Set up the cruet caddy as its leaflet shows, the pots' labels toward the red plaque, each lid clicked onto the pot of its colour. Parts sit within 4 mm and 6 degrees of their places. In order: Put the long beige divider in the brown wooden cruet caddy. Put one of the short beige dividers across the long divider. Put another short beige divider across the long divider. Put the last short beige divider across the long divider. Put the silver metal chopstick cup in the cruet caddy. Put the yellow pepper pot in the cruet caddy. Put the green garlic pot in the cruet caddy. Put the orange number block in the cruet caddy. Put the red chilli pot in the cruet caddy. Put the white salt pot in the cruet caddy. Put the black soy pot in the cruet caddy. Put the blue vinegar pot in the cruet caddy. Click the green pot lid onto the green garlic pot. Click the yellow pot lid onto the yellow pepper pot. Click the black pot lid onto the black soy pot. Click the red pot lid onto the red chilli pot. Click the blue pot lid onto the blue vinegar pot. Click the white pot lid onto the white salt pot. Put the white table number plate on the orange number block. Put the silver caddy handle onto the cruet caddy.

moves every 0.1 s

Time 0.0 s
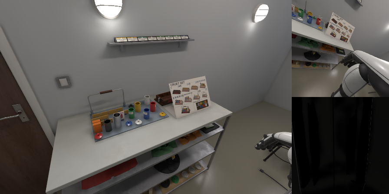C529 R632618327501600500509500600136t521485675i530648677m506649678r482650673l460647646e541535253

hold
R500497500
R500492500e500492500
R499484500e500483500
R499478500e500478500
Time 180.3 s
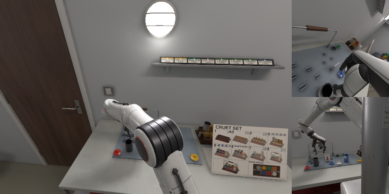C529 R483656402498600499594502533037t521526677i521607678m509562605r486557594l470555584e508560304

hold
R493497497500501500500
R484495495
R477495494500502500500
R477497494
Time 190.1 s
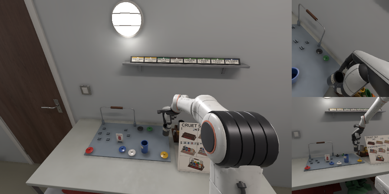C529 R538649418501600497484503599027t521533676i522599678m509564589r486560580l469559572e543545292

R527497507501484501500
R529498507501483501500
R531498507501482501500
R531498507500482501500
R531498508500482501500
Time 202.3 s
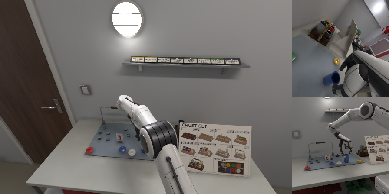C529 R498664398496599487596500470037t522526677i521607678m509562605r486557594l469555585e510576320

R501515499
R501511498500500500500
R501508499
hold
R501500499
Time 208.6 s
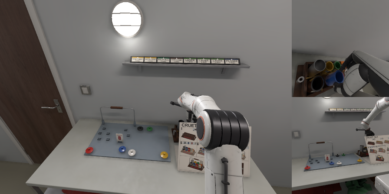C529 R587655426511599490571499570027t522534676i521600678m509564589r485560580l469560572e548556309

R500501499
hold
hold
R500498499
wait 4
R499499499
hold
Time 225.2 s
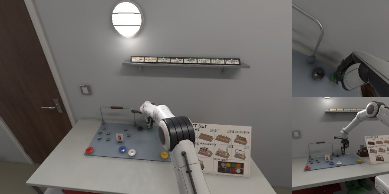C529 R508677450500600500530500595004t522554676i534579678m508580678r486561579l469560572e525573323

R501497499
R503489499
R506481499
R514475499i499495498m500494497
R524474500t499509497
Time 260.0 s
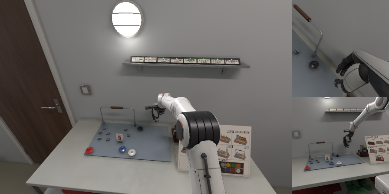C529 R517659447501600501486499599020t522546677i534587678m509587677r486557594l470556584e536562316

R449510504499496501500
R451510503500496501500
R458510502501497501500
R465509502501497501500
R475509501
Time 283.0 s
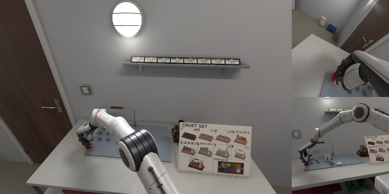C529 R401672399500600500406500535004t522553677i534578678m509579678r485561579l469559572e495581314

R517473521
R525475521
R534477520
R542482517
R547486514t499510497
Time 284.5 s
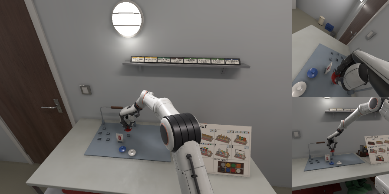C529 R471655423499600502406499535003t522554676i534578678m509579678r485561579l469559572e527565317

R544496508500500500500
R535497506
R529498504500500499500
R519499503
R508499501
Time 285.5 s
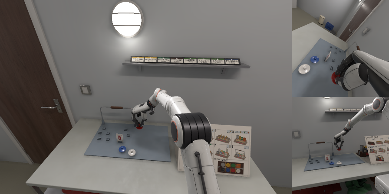C529 R489654426500600502406500535003t522554676i534578678m509579678r485561579l469559572e535566319

B499467501
B499456501
B499447500
B499441500
B499438501
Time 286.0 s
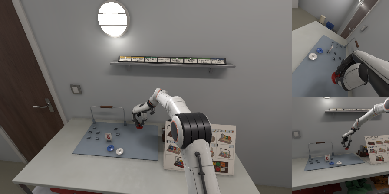C529 R489654426500600502406500535003t522554676i534578678m509579678r485561579l469559572e534566319

B499441501
Rt499513496 B499445500
B499453500
B500463500
B500474500
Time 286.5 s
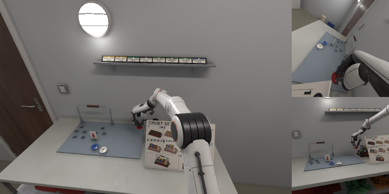C529 R488654427500600502406499535003t522553676i534578678m509579678r485561579l469559572e533566319

B500488500
hold
hold
hold
hold
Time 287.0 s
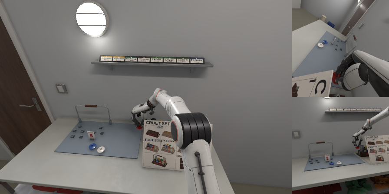C529 R489654426500600502406499535003t522553676i534578678m509579678r485561579l469559572e534566319

R510497499
R520496500
R531496501
R537496501
R545495501
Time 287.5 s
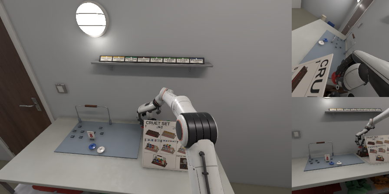C529 R500653427500600502406499535003t522553676i534578678m509579678r485561579l469559572e539565319

R550495502
R553495502
R552495502
R552495502
R551497502
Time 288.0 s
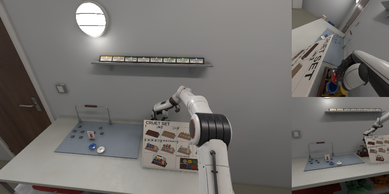C529 R528651429500600502406499535003t522553676i534578678m509579678r485561579l469559572e550567320

R544499502
R537500502
R527502501
R519505500
R509507499500500500500
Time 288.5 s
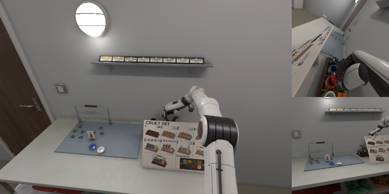C529 R546652430500600502406499535003t522553676i534578678m509579678r485561579l469559572e557572323

R503509499
R500507499
R499504499
R499502499
hold
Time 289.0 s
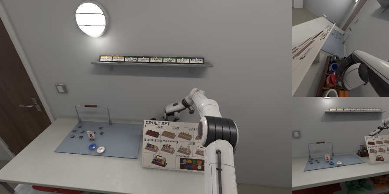C529 R547656430500600502406499535003t522553676i534578678m509579678r485561579l469559572e558573323

hold
hold
R501503499
R501506499
R501507499
R500504499
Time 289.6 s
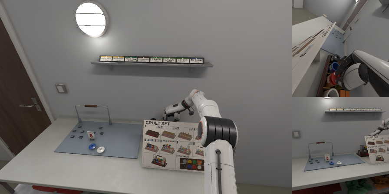C529 R547658430500600502406499535003t522553676i534578678m509579678r485561579l469559572e558574324

R500502498
hold
hold
hold
R500500499501500500500
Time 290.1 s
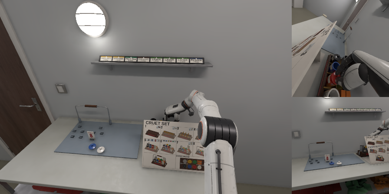C529 R547659430500600502406499535003t522553676i534578678m509579678r485561579l469559572e558574324

R499500499501500499500
R499501498
R499501499
R500503499
R500504499
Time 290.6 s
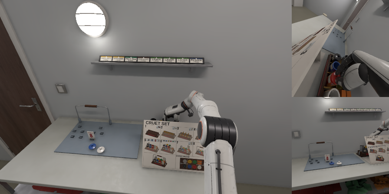C529 R547661430501600503406500535003t522553676i534578678m509579678r485561579l469559572e558573323

R500506498
R500507499
R501510499
R501513498
R501516498
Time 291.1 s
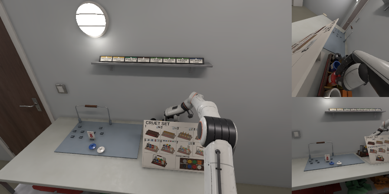C529 R547662431500600503406499535003t521553676i533577677m509578677r485561579l469559572e558574324

R501516499t501513496
R501516498
hold
hold
R501510498500500500500
R501503498502500501500
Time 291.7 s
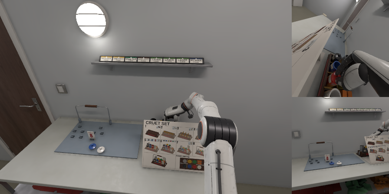C529 R547662431499600505406498535003t521553676i533577677m509578677r485561579l469559572e558574324

R502499498502500501500
R502495498501500501500
R502494498
hold
hold
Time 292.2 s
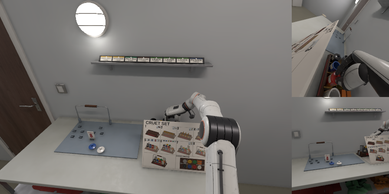C529 R547661430498600506406496535003t522553676i534577678m509578678r485561579l469559572e558572322

R500498499
hold
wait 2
R500500499
R499501499499500500500
R499502499
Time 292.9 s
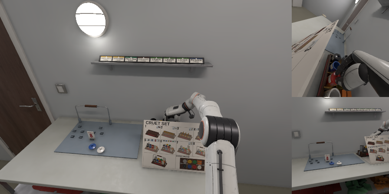C529 R547661430498600505406497535003t522553676i534577678m509578678r485561579l469559572e558572323

R500502499
hold
R501500499
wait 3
Rt500507498i499497499m500496498
Rt500499500i500499500m500499500
Ri500501500m500501500
Rt500498500i500502500m500502500
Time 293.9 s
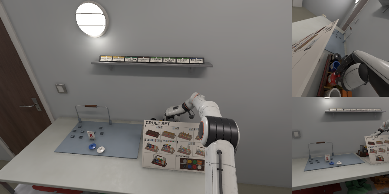C529 R547662430498600505406497535005t522552677i534578678m509579678r485561579l469559572e558573323

Rt500498500i500503500m500503500
Rt500497500i500503500m500503500
Rt500495500i500508500m500507500r500497504l501498503
Ri500508500m500508500r501496505l500498504
Rm500506500r501497507l501497508
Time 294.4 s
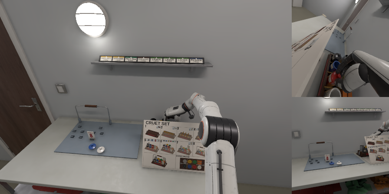C529 R547662430498600505406497535018t522547677i534586678m509587678r486558583l469558575e558573323

Ri500501500m500501500r500499504l500499505
Rr500500508l501500503
Rl501500502
R500494499m500499500l501500502
R500487499r500500502l500500502
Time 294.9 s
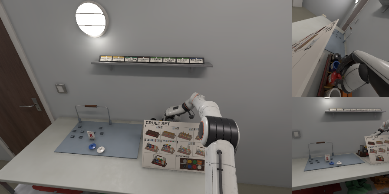C529 R547661430498600505406497535020t522546677i534587678m509588678r486557592l470556581e558573323

R497482498l500500502
R493483498500501500500
R484487497500502500500l501499502
R474490497500502500500
R463493496500503499500
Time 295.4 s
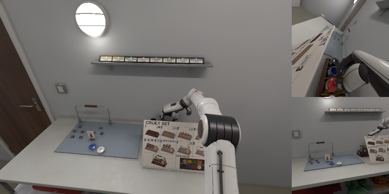C529 R540654429498600505407496537020t522546677i534587678m509587678r486557593l470555584e555568320

R454496495499504499500
R448499494499505500500
R447501494500505500500
R447501493501505500500
R448502493500505500500
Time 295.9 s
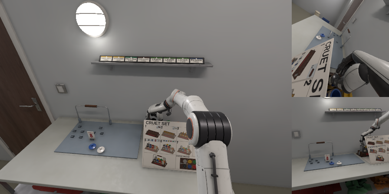C529 R513654427500600504411498546020t522546677i534587678m509587678r486557593l470555584e543561315

R447502494500505500500
R447503495500505500500
R446502494501505501500
R447502494501505501500
R447501494500505500500
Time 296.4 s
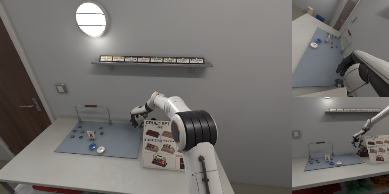C529 R483656424500600502416499554020t522546677i534587678m509587678r486557593l470555584e531559313

R447502494500504500500
R447503494501504501500
R448502494501505501500
R448502494501505500500
R447502494500505500500
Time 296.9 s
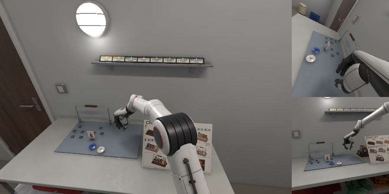C529 R454658421501600501421500562020t522546677i534587678m509587678r486557593l470555584e519563312

R447502494500505501500
R447502494501505501500
R447503494501505500500
R448503493501505500500
R449505490501505501500
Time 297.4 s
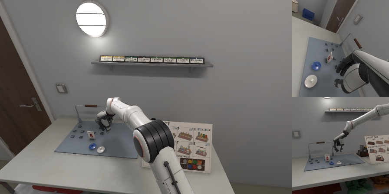C529 R425660418501600500428501569020t522546677i534587678m509587678r486557593l470555584e505571313

R451507486501504501500
R459510481501503501500
R467512478501503500500
R478513477
R488512477500501501500
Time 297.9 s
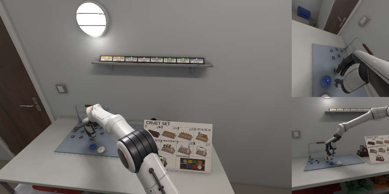C529 R404666408501600500432500573020t522546677i534587678m509587678r486557593l470555584e494577310

R496510483
R499509491
R500508498
R501506500500500500500
R501503499
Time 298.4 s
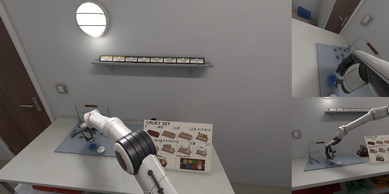C529 R402671404500600500432500574020t522546677i534587678m509587678r486557593l470555584e493576309

hold
R501499499
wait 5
R502499499
hold
R502498499
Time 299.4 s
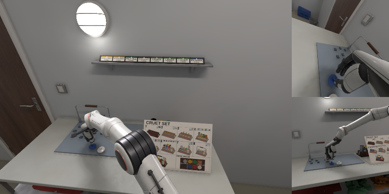C529 R402672404500600500432500574020t522546677i534587678m509587678r486557593l470555584e493576309

hold
hold
R501510498
R500521498
R500522498
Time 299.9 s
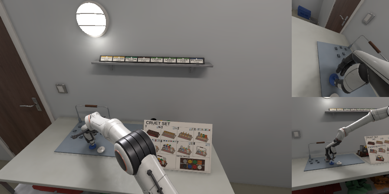C529 R402677404500600500432500574020t522546677i534587678m509587678r486557593l470555584e493578310

R501514499
R502506499
R501502499
hold
hold
Rt500503500i500498500m500498500
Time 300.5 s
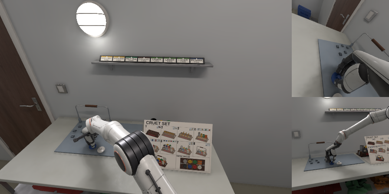C529 R402681404500600500432500574020t522546677i534587678m509587678r486557593l470555584e492579310

Rt500505500i500496500m500496500
Ri500496500m500496500
Rt499505500i500496500m500495500
Rt499504500i500496500m500496500
Rt500504500i500495500m500495500
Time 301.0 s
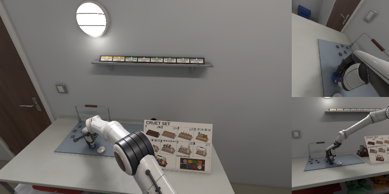C529 R402681404500600500432500574008t521552677i534581678m509581678r486557593l470555584e492579310

Rt500499500i500495500m500501500
Ri500495500m500501500
Ri500495500
Rt500506498i499499499m500497499
Rt501510497i499499498m500495498r500501497l500501497
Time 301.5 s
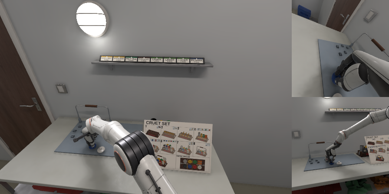C529 R402681404500600500432500574006t521552677i534577678m509581678r486557593l470555584e492579310

Rt501509498i499500499r500500496l501500496
Rt501508498i499497499r500500496l501501496
Rt500509498i499495499m500495498r500500496l501501496
Rr499500496
Rr499500496l500501497
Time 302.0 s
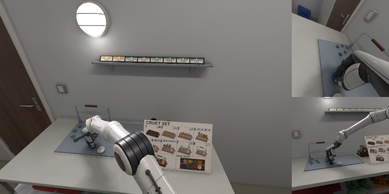C529 R402681404500600500432500574004t522554677i534577678m509581678r486557587l470557578e492579310

Rr500501496l500501497
Rr500501496l500501497
R501498499
R501495499r499501497l500501497
R501492499
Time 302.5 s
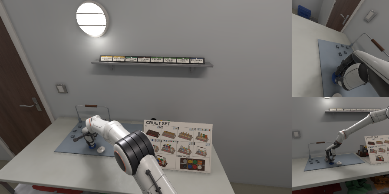C529 R402680404500600500432500574004t522554677i534577678m509581678r486558581l469559574e492579310

R501489499
R501489499m499494498r500502498
hold
R501497499
hold
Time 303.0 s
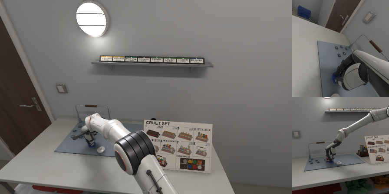C529 R402677404500600500432500574004t522554677i534577678m509580678r486560580l469559572e493578310

hold
R510496500500499500500
R520493502500498500500
R529490505500497500500t500510497r500501500
R535489506500496500500t500509497i499497498
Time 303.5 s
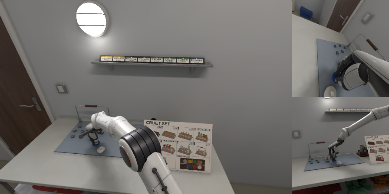C529 R411674406500600501430500571003t522554677i534577678m509580678r486560580l469559572e497574310

R543488508500495500500m500494497
R548487509500494500500t500511497i499496499
R550487509499494500500t500512496i499495498m500493496
R551486509499494500500
R551486509499494500500
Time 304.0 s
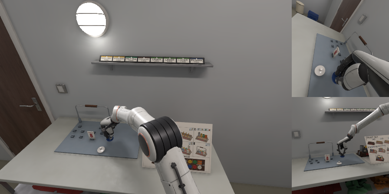C529 R437668411500600502422499563003t522554676i534577677m509581678r486561580l469559572e510564310

R551486509499494500500
R551487509499494499500
R551487509499495499500
R550487509499495499500
R551486509499494500500
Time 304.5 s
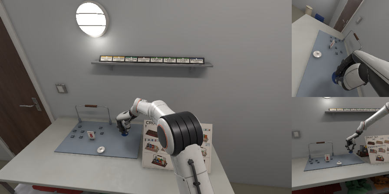C529 R465661417501600502416500555003t522555676i534577677m509581678r486561580l469559572e523560310

R551486509499494500500
R552487510499494499500
R551487510499494499500
R551487509499494500500
R552487509500494500500
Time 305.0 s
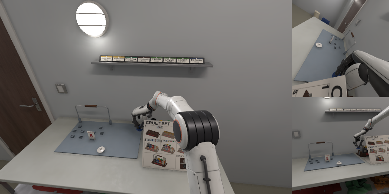C529 R492654422500600502410499545003t522555676i534577677m509581678r486561580l469559572e534559313

R552488510500494499500
R551488510499494499500
R551488510499494499500
R550491508499495499500
R546494508499495500500
